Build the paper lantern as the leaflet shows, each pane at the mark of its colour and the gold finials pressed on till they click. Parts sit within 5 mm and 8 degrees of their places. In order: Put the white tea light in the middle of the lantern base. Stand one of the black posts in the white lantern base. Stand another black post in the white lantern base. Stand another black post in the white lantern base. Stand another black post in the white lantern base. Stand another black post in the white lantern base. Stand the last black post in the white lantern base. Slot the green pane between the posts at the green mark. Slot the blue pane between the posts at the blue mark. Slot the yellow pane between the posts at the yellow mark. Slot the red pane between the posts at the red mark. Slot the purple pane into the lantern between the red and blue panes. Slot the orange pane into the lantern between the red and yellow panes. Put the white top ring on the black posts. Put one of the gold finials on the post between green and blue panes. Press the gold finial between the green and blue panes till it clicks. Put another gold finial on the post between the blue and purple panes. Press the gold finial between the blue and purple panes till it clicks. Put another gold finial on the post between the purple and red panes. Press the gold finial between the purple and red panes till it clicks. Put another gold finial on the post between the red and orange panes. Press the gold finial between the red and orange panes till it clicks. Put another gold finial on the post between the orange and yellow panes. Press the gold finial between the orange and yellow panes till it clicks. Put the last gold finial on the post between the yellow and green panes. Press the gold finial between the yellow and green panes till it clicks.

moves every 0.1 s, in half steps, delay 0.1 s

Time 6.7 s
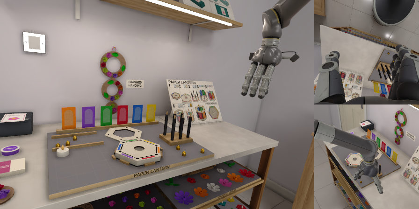C512 R608516437500600500431500427152t500408676i530590678m500590678r470590678e612408346

hold
Ri500503499r500503499
Ri500513494r500513494
Ri500520490r500520490
Ri500528483r500528483
Ri500521485r500521485
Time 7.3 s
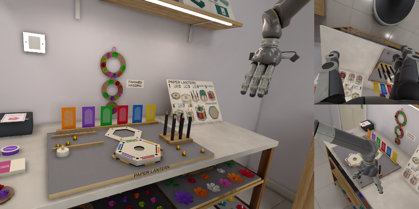C512 R608516437500600500431500427152t500408676i530606671m500590678r470606671e612408346

Ri500511491r500511491
Ri500505496r500505496
hold
Rt500501500i500507494m500499500r500507494
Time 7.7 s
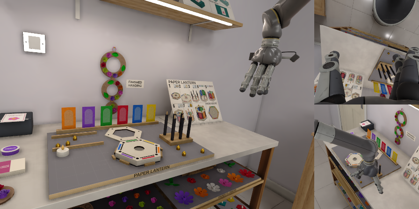C512 R608516437500600500431500427152t500407676i530619662m500590678r470619662e612408346

R494500498t500509500m500491500
R485502494500502500500t500512500m500488500
R465506484500508500500t500511499m500489499
R440508474500512500500t500509499m500490499
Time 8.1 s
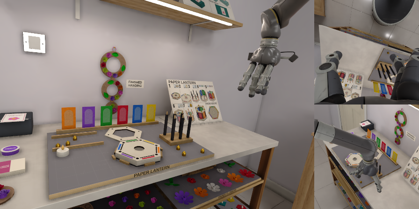C512 R605516436500600500430500428139t500417676i530624657m500579679r470624657e612408346

R420510464500516500500t500508500m500489500
R409512461500520500500t500507500m500488500
R406514459500524500500t500507500m500488500
R405514460500524500500t500507500m500488500
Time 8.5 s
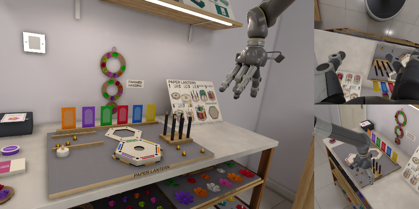C512 R587519429500600500421500439116t500426676i530625657m500566678r470625657e607407342

R406514459499524502500t500507500m500488500
R406514459499526502500t500508500m500488500
R405514460500528500500t500509500m500488500
R405514460500526500500t500510500m500488500
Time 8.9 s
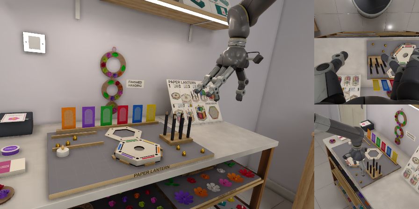C512 R566522419500600500410500456094t500434676i530625657m500551678r470625657e602406340

R406514459499526502500t500510499m500488500
R406514459500528503500t500510500m500489500
R405512460502526501500t500509500m500495500
R406512459500526500500t500510500m500496500
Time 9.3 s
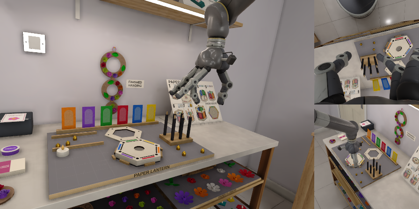C512 R545525410500600500403501477070t500445676i530625657m500538678r470625657e596407341

R405514460499526502500t500511500
R407514462500524503500t500512500
R408514460500522503500t500503500
R408512460499520502500t500510498i500498501m500483496r500498501
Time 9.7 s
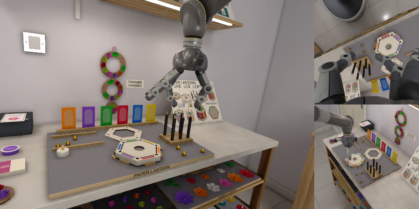C512 R523528401500600500400500496056t500457676i530625657m500536678r470625657e589409345

R426510469500514500500t500504500i500500499m500499500r500500499
R451508479500508500500t500505500i500501499r500501499
R475504487500506503500
R491500496500502503500
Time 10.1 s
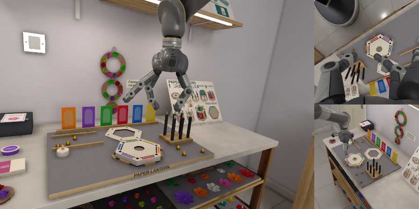C512 R509530395501600500400501506047t500462676i530625657m500533678r470625657e580412348

Rm500502500
hold
hold
B501500503
B502500512
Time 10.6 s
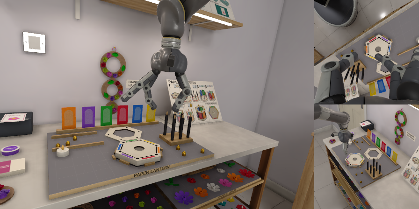C512 R508530395500600500400500506049t500463676i530625657m500535678r470625657e580412347

B503500525
B505500537
R498500496 B507500547
B509500556
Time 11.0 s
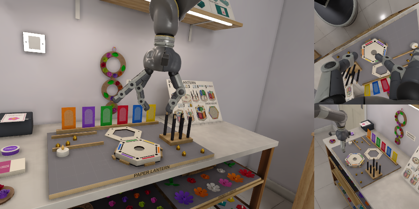C512 R501530388500600500400500499049t500463676i530625657m500535678r470625657e576412346

B510501564
B510501569
B510501573
B511501574
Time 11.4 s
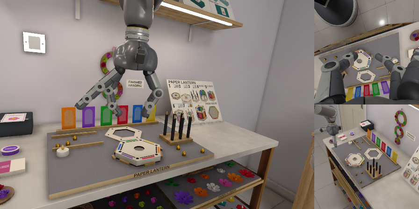C512 R483530366500600500402500480049t500463676i530625657m500535678r470625657e565412340

R498500499 B511501574
R498500499 B511501571
B510501567
B509501561
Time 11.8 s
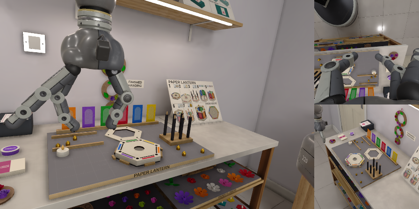C512 R468531337500600500409500458049t500463676i530625657m500535678r470625657e553412329

R502500501 B508501553
B507500544
R500500503 B505500533
B503500522
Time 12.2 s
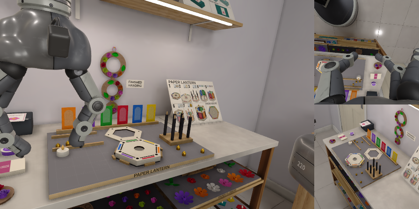C512 R461531313500600500418500443049t500463676i530625657m500535678r470625657e547412321

R500498503 B501500509
R500500503 B502500497
R500500503 B507500483
B514500469
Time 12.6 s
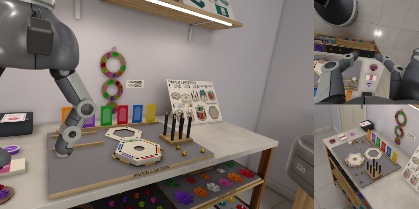C512 R460530308500600500420500440049t500463676i530625657m500535678r470625657e545412319

R498502503 B520500457
B524499447
R500500503 B528499437
R499500504 B531498432
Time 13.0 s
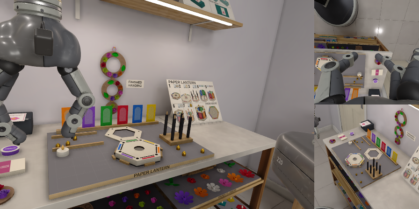C512 R453530327500600500413500451049t500463676i530625657m500535678r470625657e539412327

B534498427
B534498426
B533498427
B531498430
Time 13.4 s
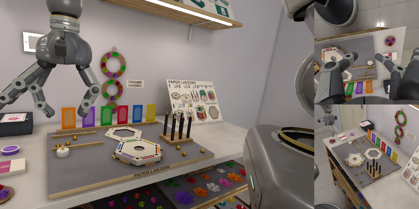C512 R447531362500600500404500471049t500463676i530625657m500535678r470625657e530412343

B529498437
B525498446
B520499457
B515499469
